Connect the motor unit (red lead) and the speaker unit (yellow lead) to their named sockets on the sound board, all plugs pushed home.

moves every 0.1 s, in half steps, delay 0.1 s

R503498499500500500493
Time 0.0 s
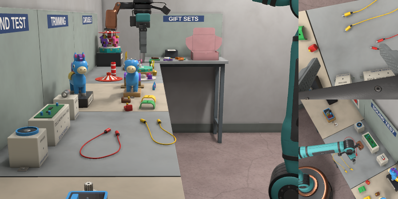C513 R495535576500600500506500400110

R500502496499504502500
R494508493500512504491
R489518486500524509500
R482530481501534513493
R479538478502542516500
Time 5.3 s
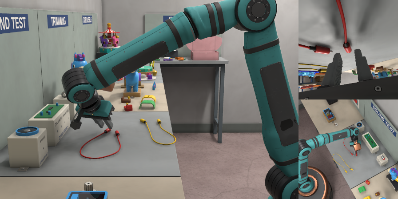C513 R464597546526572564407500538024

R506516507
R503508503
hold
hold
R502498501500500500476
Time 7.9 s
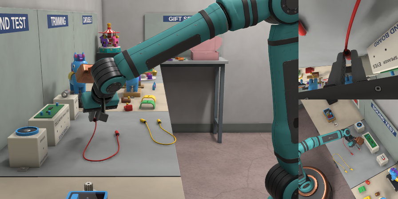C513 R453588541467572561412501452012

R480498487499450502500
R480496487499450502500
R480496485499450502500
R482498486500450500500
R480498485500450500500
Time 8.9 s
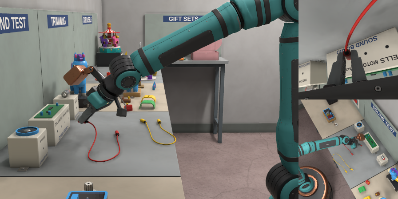C513 R445588535435572523467500406012

R475512487500454500500
R470512489499458502500
R469512491499464502500
R475506493499476502500
R483504495
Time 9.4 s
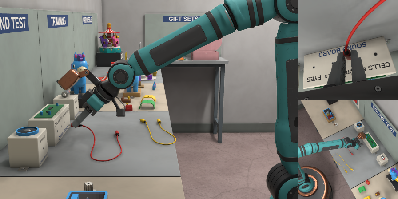C513 R439591533431572503496500400012

R493500497500494500500
hold
hold
hold
R500498500
hold
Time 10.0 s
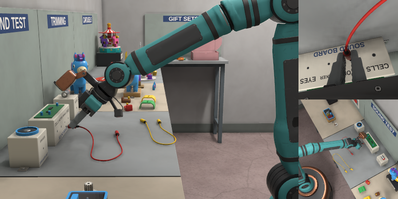C513 R437591532431572500500500400012

hold
R494496499
R486496498499500497500
R481498498
R480498500
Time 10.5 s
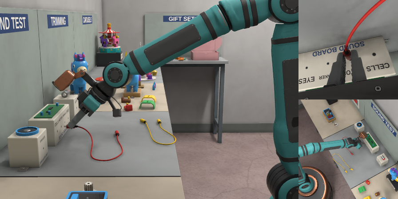C513 R435591532431573500500500400012

R484498502
R485498500
R483496499
R480498500
R478498501
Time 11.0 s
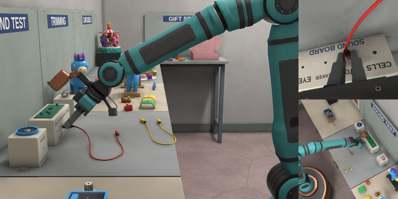C513 R433591532433574500500500400012

R474498499
R474498499
R476498500
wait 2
R493498501
R502498501
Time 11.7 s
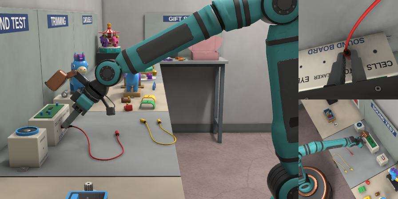C513 R431591532434575499500500400012

R506498501
R506498501
R506498501
hold
hold
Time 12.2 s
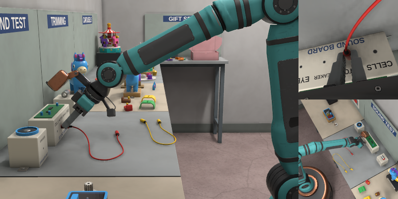C513 R431592532432573499500500400012

R503496499500500500500
hold
hold
hold
R504496500500500500512
hold
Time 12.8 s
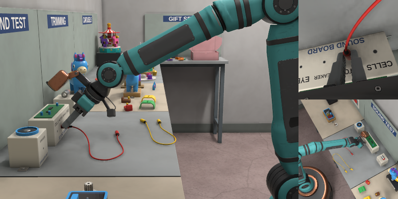C513 R431592532431573499500500400012

hold
hold
R504490500
R515472500
R528456501500506500500
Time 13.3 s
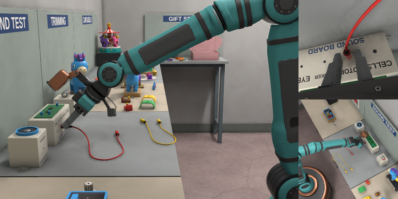C513 R432591532432573499500500400024

R545448502500514500500
R553456504500526500500
R555470505500536500500
R550486505502542501500
R548494506502546501500
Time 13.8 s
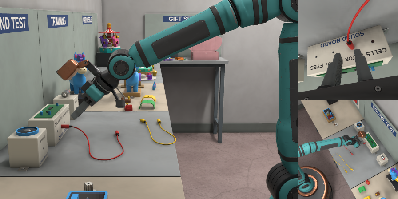C513 R441583533432573510485499401024

R545498507502548501500
R545494507500548500500
R545496507500548500500
R545496507500548500500
R545498507502548501500
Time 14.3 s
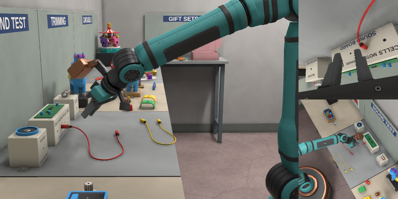C513 R450583534439573532453500412024

R545496507502548501500
R546496505502548501500
R546496505502548501500
R548498506502548501500
R548498506500548500500
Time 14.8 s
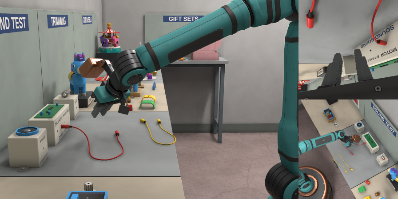C513 R460582535453572551426500433024

R548502506500548500500
R546512505501548498500
R546528505501546498500
R546544505501546498500
R542550503500542500500
